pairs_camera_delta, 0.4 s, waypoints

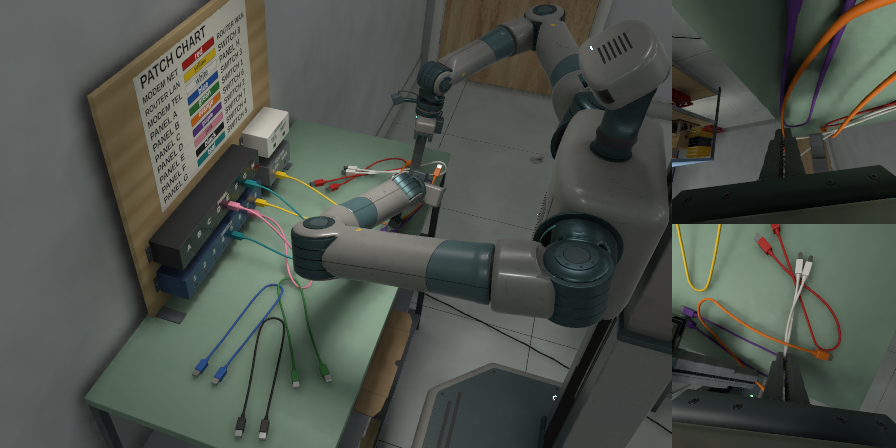R 210 -146 1672, -13 81 57, 16 -55 82, 4. L 246 -96 1627, 38 -9 92, -89 -33 33, 4. Base. Camera 1054, 2 -74 -67

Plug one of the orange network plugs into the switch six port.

R: position x=+4 y=-14 z=+5 rotation rx=+0.6 ry=-3.6 rz=-3.2 grip=-4 | L: position x=-1 y=+5 z=-1 grip=-4 | base forward=+0 left=+0 turn_left=+0.0
